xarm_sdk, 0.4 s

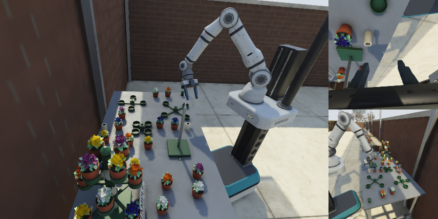R 413 -175 941, 2 63 -78, -100 4 1, 60. Base. Camera 1048 650 1506, -38 -74 -55, -91 42 7
arm.set_servo_cartesian([413.1, -175.1, 941.5, 179.2, 38.7, -92.7])
arm.set_gripper_position(463)
base.move(0.0, 0.0, 0.0)

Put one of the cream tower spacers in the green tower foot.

arm.set_servo_cartesian([441.1, -136.4, 884.0, 179.5, 45.3, -108.9])
